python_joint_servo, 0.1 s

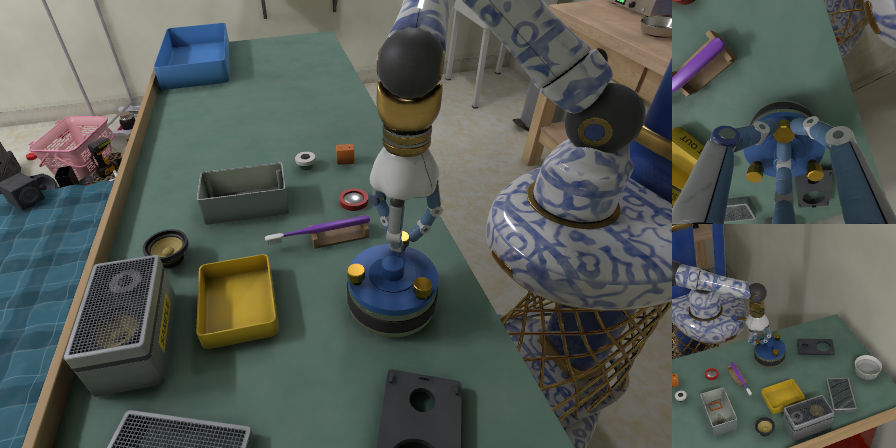R joints 58 50 94 114 -51 77 -57, 443 44 975, 0 2 -100, -34 94 2, 19, tips 0 -17 146, 15 8 146, -16 9 146. Torso joints 497. Base. Camera 684 469 1413, -24 -72 -65, -94 35 -4
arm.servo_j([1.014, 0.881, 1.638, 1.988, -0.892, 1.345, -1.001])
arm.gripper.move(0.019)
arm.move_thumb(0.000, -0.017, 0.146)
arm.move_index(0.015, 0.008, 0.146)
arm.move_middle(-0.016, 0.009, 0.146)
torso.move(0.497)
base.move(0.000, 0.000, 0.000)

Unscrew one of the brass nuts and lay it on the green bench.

arm.servo_j([1.003, 0.974, 1.703, 1.985, -0.960, 1.429, -1.412])
arm.gripper.move(0.004)
arm.move_thumb(0.000, -0.004, 0.140)
arm.move_index(0.000, -0.001, 0.137)
arm.move_middle(0.000, 0.001, 0.138)
